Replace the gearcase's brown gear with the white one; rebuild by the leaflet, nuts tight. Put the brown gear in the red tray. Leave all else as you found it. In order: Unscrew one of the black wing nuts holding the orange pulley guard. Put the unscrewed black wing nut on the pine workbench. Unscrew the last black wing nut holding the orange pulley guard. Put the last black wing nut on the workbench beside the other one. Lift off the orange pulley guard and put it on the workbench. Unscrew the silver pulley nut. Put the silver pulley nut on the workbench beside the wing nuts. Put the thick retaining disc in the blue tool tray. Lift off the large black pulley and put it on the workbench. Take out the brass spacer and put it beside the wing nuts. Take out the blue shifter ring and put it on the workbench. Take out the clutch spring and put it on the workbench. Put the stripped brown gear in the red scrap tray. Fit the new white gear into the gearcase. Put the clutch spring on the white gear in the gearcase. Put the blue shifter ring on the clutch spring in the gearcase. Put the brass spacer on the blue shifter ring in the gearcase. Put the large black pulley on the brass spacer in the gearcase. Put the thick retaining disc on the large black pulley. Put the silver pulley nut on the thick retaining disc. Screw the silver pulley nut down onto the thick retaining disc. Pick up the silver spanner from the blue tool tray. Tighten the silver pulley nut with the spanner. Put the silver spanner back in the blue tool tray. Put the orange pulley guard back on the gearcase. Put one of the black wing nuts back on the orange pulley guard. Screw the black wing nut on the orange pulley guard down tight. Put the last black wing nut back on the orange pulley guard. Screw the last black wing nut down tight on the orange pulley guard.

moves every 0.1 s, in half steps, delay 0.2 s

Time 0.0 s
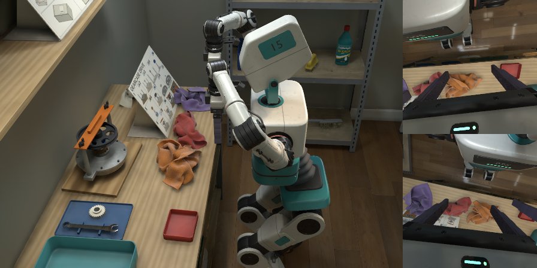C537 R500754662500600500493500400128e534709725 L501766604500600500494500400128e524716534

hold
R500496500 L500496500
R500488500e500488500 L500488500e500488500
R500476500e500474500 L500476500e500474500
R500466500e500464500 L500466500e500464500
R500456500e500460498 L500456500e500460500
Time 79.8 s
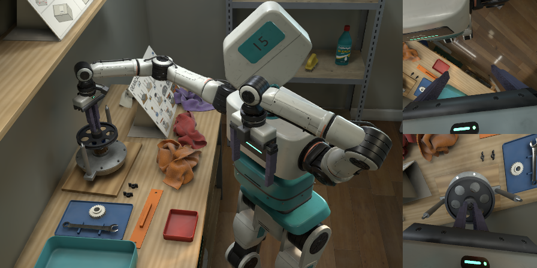C537 R377778631499600500467500406016e448722652 L523721496500600500560500420128e585672459

R504500502500390498500
R504500502500390500500
R504500502500392500500e502494502
R502500502500392500500
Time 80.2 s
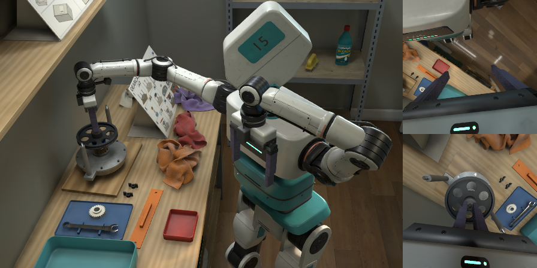C537 R377778630500600499548500412016e448723652 L523722496500600500560500420128e585672459

R502500502502390500500
R502500502502390500500
R502500504500390500500
R502500504500390500500
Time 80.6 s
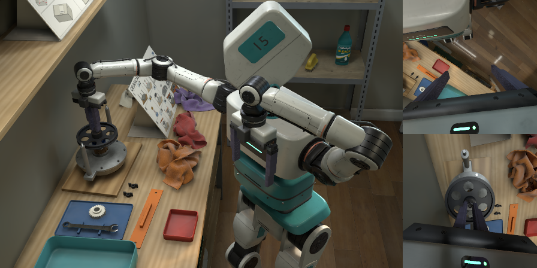C537 R377778630500600500597500477016e448723652 L523722496500600500560500420128e585672459

R502500504502392500500
R502500504502392500500e498494498
R500500504500398500511
R500500504500436500500
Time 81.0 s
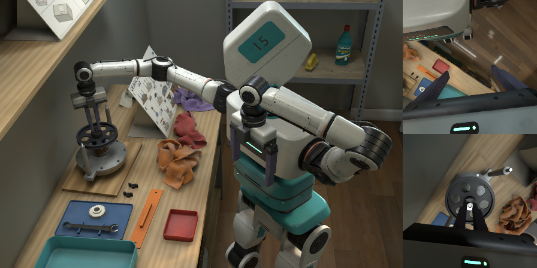C537 R377778630500600500582500557016e448723652 L523722496500600500560500420128e585672459

hold
hold
hold
hold
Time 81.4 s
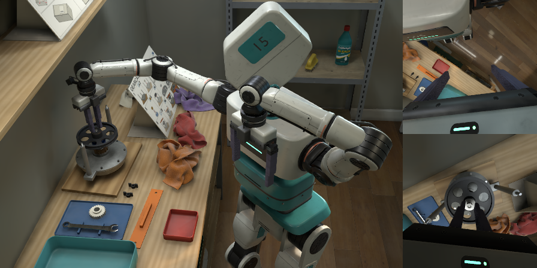C537 R377778631501600500563500577027e448723652 L523721497500600500560500420128e585672459

R500500498500508500500
R500500498500546500500
R500500500500588500500
R500500500500606500500
